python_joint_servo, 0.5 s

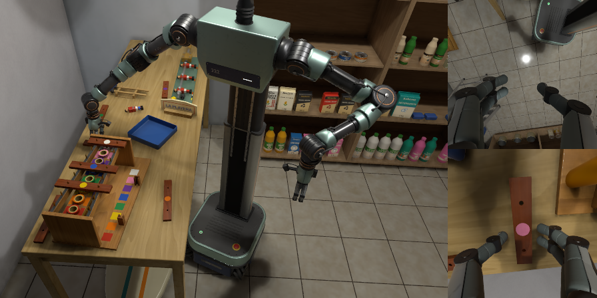R joints -14 52 52 67 -56 -53, 246 -663 43, 0 0 -100, 96 29 0, 48, tips 0 -33 145, 12 32 147, -12 32 147. L joints -29 73 128 59 -77 45, 309 381 242, 0 0 -100, -99 -14 0, 48, tips 0 33 145, 12 -32 146, -12 -31 147. Torso joints 931. Base. Camera 1258 428 1260, -69 -27 -67, -41 91 5
right.servo_j([-0.236, 0.909, 0.904, 1.174, -0.985, -0.925])
right.gripper.move(0.048)
right.move_thumb(0.000, -0.033, 0.145)
right.move_index(0.012, 0.032, 0.147)
right.move_middle(-0.012, 0.032, 0.147)
left.servo_j([-0.512, 1.274, 2.232, 1.029, -1.336, 0.783])
left.gripper.move(0.048)
left.move_thumb(0.000, 0.033, 0.145)
left.move_index(0.012, -0.032, 0.146)
left.move_middle(-0.012, -0.031, 0.147)
torso.move(0.931)
base.move(0.000, 0.000, 0.000)

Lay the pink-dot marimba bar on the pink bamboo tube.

right.servo_j([-0.124, 0.832, 0.751, 1.107, -0.956, -1.016])
right.gripper.move(0.031)
right.move_thumb(0.000, -0.025, 0.145)
right.move_index(0.012, 0.022, 0.147)
right.move_middle(-0.012, 0.022, 0.147)
left.servo_j([-0.513, 1.276, 2.233, 1.029, -1.335, 0.785])
left.move_middle(-0.012, -0.032, 0.147)
